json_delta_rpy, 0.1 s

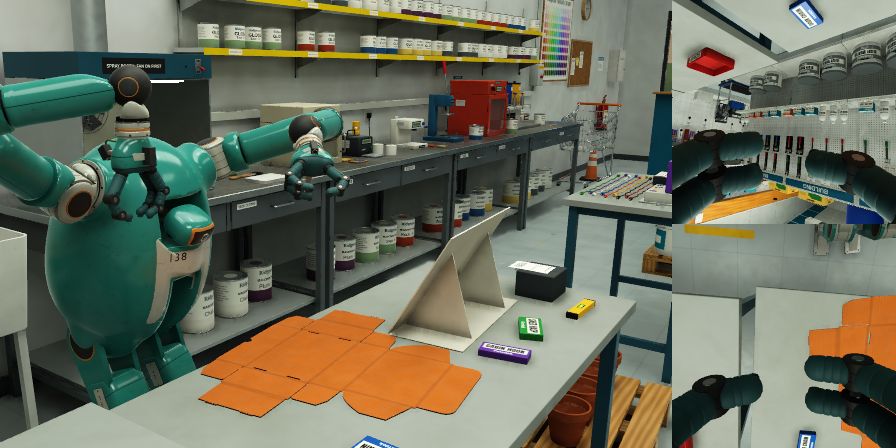R 323 -348 1166, 0 -1 -100, 1 100 -1, 26, tips 0 -22 130, 12 21 131, -12 21 131. L 552 -80 1189, 56 -69 -46, 77 64 -3, 26, tips 0 22 130, 12 -21 130, -12 -21 130. Base. Camera 1191 -1236 1438, -45 86 -23, 89 47 1

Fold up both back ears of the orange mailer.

{"right": {"grip": 0.20}, "left": {"position": {"x": -10.1, "y": 2.1, "z": -3.3}, "rotation": {"roll": 0.5, "pitch": 5.8, "yaw": 1.2}}}
